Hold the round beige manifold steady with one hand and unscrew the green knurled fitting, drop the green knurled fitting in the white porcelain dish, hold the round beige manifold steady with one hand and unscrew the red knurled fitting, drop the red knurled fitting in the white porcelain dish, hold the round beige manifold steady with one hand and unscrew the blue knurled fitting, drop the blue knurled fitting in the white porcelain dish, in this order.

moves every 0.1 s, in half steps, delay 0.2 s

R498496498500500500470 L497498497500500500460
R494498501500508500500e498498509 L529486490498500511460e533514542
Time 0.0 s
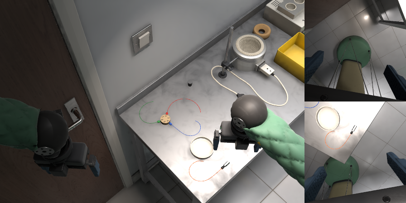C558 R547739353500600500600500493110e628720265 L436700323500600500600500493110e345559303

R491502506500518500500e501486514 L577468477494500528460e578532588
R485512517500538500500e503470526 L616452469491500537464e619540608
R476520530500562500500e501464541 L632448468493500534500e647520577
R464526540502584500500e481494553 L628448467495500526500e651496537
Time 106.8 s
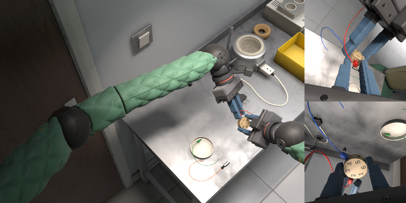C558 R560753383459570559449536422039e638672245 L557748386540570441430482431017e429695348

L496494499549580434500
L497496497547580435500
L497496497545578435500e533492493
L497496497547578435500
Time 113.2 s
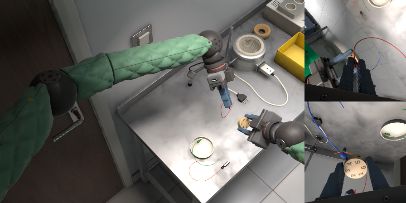C558 R560753383459570559449536422039e638672245 L546742392529575441549541577007e423670360

L473516489529586453500e532516485
R497496497503494495500 L475516489529590453500e536514486
R497496497509484486500 L474516491525588454500e532512487
R498496498519470473500 L476516491523590454500e534510487
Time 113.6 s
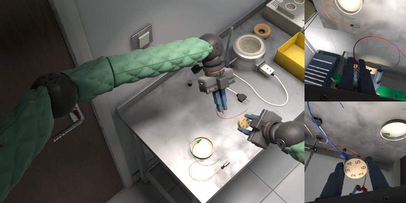C558 R560753383459570559451537421039e638672245 L541746391519579441594503534007e423672359

R495496497527456464500 L474516491521592457500e534510487
R495496497533444454500 L476518491520594459500e538510486
R498494498538436447500 L476520491518592459500e532510489
R498496498541432442500 L478522492516596460500e532508487
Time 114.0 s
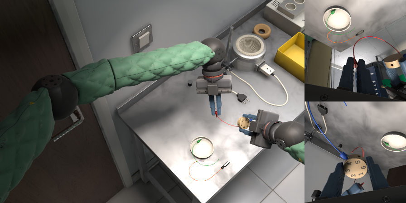C558 R560753383459570559486559420039e639670246 L536750390507583445591472469007e424673359

R498496498541432442500 L476522495514596462500e534508489
R495496497539432445500 L478524494513596465500e534508489
R495494497539432445500 L479528496511598467500e532506487
R495494497539434445500 L481530498512598471500e532508487
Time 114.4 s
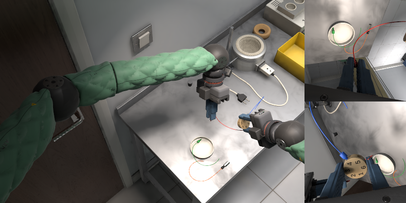C558 R560753383459570559548571448039e639667248 L532756389495588453540458419007e424674359

R497496497539434445500 L482532500513598473500e529506490
R498496498538438447500 L484534501513592477500e525506491
R496496499532446456500 L486530503513578483500e523504491
R495496497522462469500 L490522502510556488500e523506491
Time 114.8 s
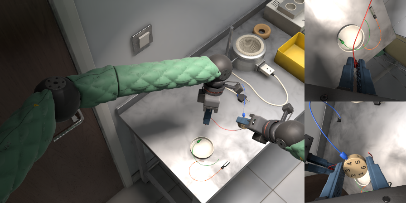C558 R560753383459570559586552497039e640664249 L529763389485593467471464411007e424674358

R495494497514478481500 L492514502505534493500e523506491
R495498497508488490500 L496506501503516495500
R495498497
hold
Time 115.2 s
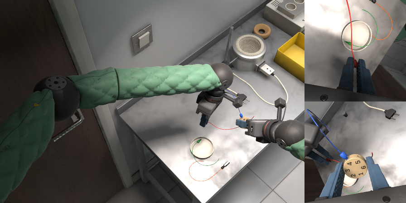C558 R560753383459570559591536521039e640664250 L528767390483595476445470422007e424673359

L497496497500500500500
hold
hold
L495500497
L495506497
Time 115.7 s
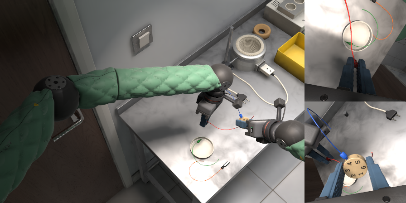C558 R560753383459570559591536521039e640663250 L528767390483596476445471422007e424673359

L496514491
L495522487502500498500
L496530480503500497500
L495536478503500497500
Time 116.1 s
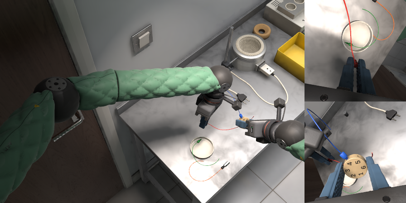C558 R560753383459570559591536521039e640664250 L527770389483596476444471422007e423675358

L495534478
L494528483502500500500
L495520487
L496514491502500498500
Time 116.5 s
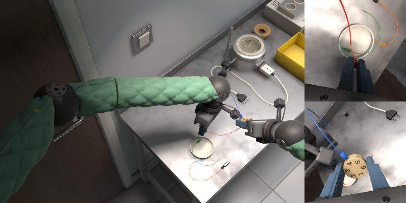C558 R560753383459570559591536521039e640664250 L527778385484596478444473422007e422679357

L497504495
hold
hold
hold
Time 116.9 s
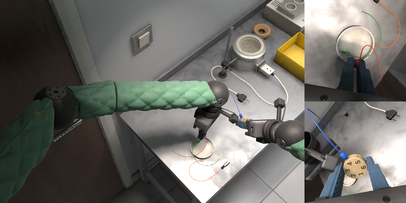C558 R560753383459570559591536521039e640664250 L526780384485597479444474421007e422681357

hold
hold
hold
hold
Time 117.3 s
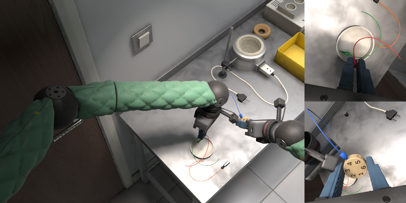C558 R560753383459570559591536521039e640664250 L526780384485597479444474421007e422681357

hold
hold
hold
hold
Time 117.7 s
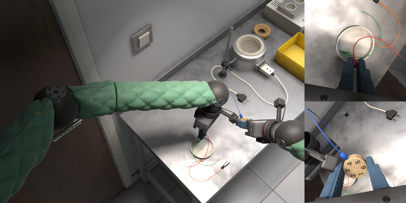C558 R560753383459570559591536521039e640664250 L526780384485597479444474421007e422681357

L497500497504500499500
L498506492507500496500e513502495
L499516486511500494500
L500522482512500491500
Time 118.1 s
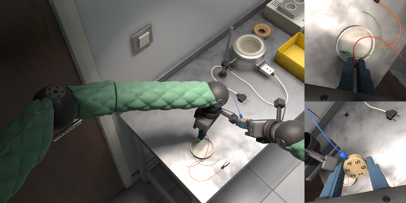C558 R560753383459570559591536521039e640663250 L526781384486597481444477421007e421680357

L500528480511500494500
L500530482509500494500
L499526486
L498520492
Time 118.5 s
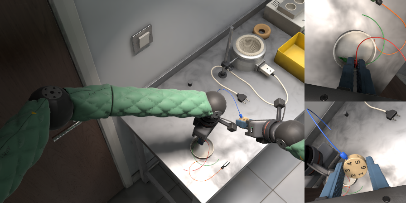C558 R560753383459570559591536521039e640663250 L527787380491599488443485419007e418683357

L499512496
L498506498500500500523
L498500498
hold
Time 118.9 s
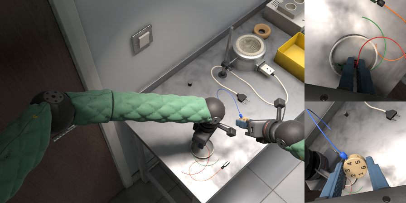C558 R560753383459570559591536521039e640663250 L527791380491599489443486419007e418685356

hold
hold
hold
hold
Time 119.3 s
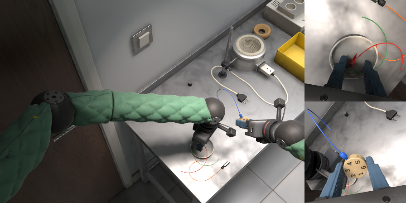C558 R560753383459570559591536521039e640663250 L527791380491599489443486419030e418685356

hold
hold
hold
hold
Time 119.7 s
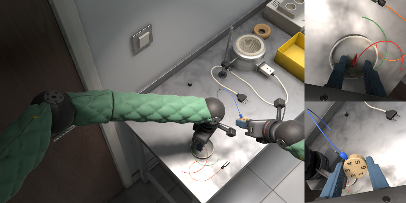C558 R560753383459570559591536521039e640663250 L527791380491599489443486419030e418685356

hold
hold
hold
hold
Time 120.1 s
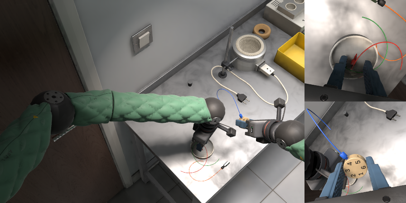C558 R560753383459570559591536521039e640663250 L527791380491599489443486419030e418685356

hold
hold
hold
hold
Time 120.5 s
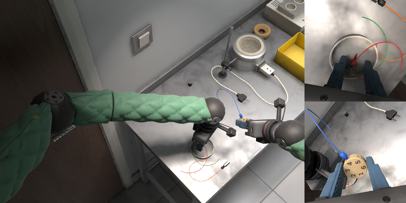C558 R560753383459570559591536521039e640663250 L527791380491599489443486419030e418685356

hold
L498490498
L498480500
L497458503497500503500
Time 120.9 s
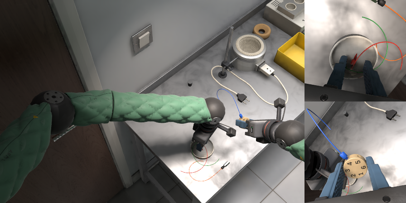C558 R560753383459570559591536521039e640663250 L527790380491599489443486419030e418685356

L495440505491498506510e524476505
L496422511486488511500e531472504
L499416515483474514500e539474500
L508422517481452514500e544486495
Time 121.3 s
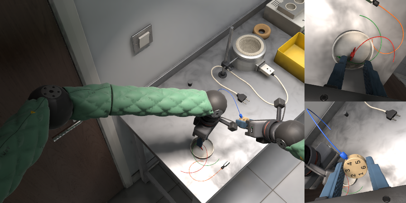C558 R560753383459570559591536521039e640664250 L527779381488598483446479418039e419679358

L516434519483430516500e549496490
L525448521483412518500e550508483
L530450524486398519500e548508486
L532450524483398518500e540506487
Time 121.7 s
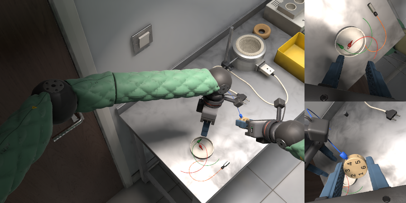C558 R560753383459570559591536521039e640663250 L530766386489593465492464407040e423676358

L534438527479394519500e535502491
L535430529475396518500e529500492
L536422533471398516500e523496495
L534410534468406515500
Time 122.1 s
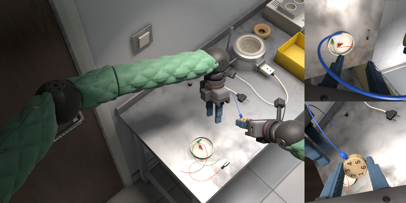C558 R560753383459570559591536521039e640664250 L538754392508587451560456433040e424676358

L531406532466416511500
L531422520469434507500
L528450506474454503500
L528484488484472501500
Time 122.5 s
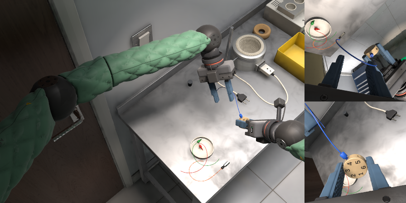C558 R560753383459570559591536521039e640663250 L545737399533576444589455490040e422674359

L526510476492486500500e540512485
L517520474
R497496497 L510512481
L502506489
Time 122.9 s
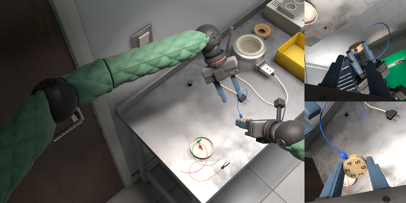C558 R560753383459570559591536521039e640663250 L551737395540572443589455506040e423676358

hold
hold
hold
hold
L498496498505508495500
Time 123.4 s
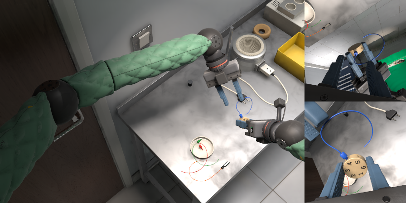C558 R560753383459570559591536521039e640663250 L551738395540572443589455506041e423677358

L496494499510516488500
L492490502514526481500
L491486504519534473500
L493486504517530476500
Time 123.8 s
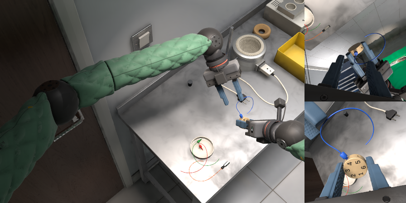C558 R560753383459570559591536521039e640663250 L551738395540572443585448494040e423677358

L494492501513522483500
hold
L498494498503504497500
hold
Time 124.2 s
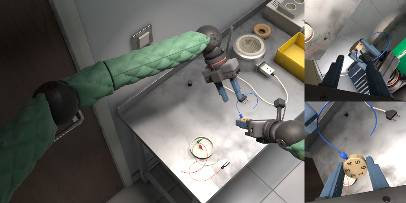C558 R560753383459570559591536521039e640663250 L550737396540572443575439475040e423678357

hold
hold
L494492499498496502500
L491488504495492507500
L486478511490484512500
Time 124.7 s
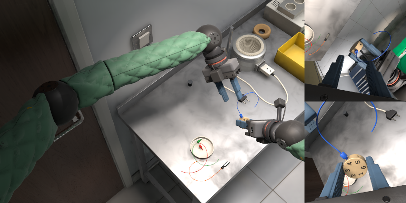C558 R560753383459570559591536521039e640663250 L551736396540572443575439475040e422677358

L483472516485476517500
L480468521484472522500e527474502
L482468520484472522500e529472502
L487472515489478517500
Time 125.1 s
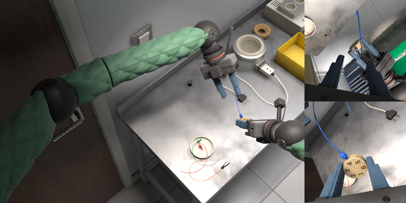C558 R560753383459570559591536521039e640663250 L548732399540572443583446490040e421674359

L489484506492486512500
hold
L496494499
hold
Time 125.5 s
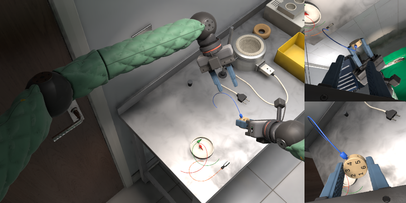C558 R560753383459570559591536521039e640663250 L546728403539572443589456506040e420671360

hold
hold
hold
hold
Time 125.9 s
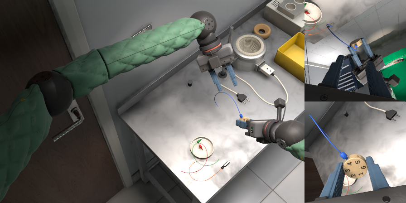C558 R560753383459570559591536521039e640663250 L546728403539572443589456506040e420671360

hold
hold
hold
hold
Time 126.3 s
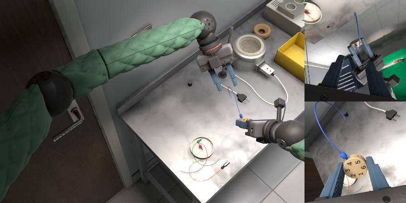C558 R560753383459570559591536521039e640663250 L546728403539572443589456506040e420671360

hold
hold
hold
hold
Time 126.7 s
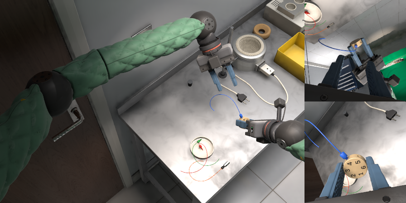C558 R560753383459570559591536521039e640663250 L546728403539572443589456506040e420671360

hold
hold
hold
hold
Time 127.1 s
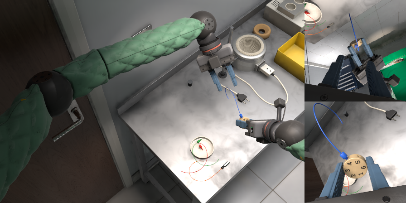C558 R560753383459570559591536521039e640663250 L546728403539572443589456506040e420671360

hold
hold
hold
hold
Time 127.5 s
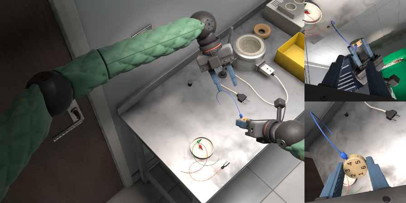C558 R560753383459570559591536521039e640663250 L546728403539572443589456506040e420671360

hold
hold
hold
hold
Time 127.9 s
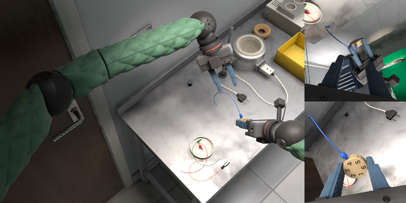C558 R560753383459570559591536521039e640663250 L546728403539572443589456506040e420671360

hold
hold
hold
hold
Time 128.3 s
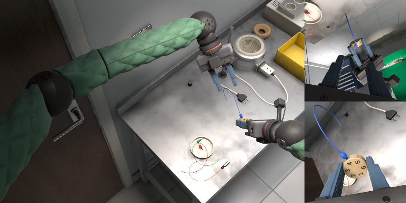C558 R560753383459570559591536521039e640663250 L546728403539572443589456506040e420671360

hold
hold
hold
hold
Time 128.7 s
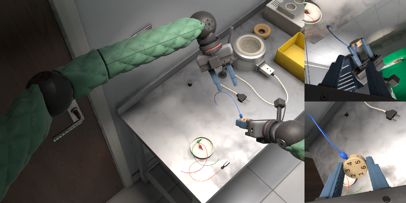C558 R560753383459570559591536521039e640663250 L546728403539572443589456506040e420671360

hold
hold
hold
hold
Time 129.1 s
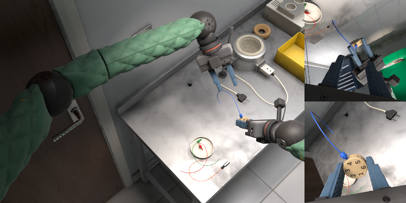C558 R560753383459570559591536521039e640663250 L546728403539572443589456506040e420671360

hold
hold
hold
hold
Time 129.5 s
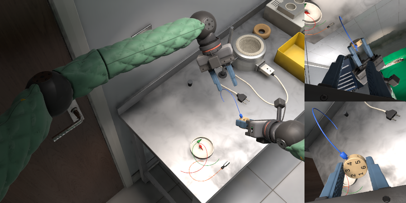C558 R560753383459570559591536521039e640663250 L546728403539572443589456506040e420671360

hold
hold
hold
hold
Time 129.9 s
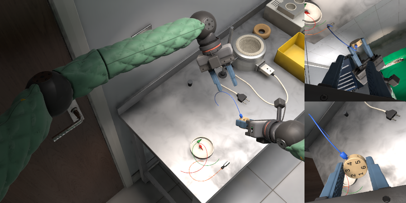C558 R560753383459570559591536521039e640663250 L546728403539572443589456506040e420671360

hold
hold
hold
hold
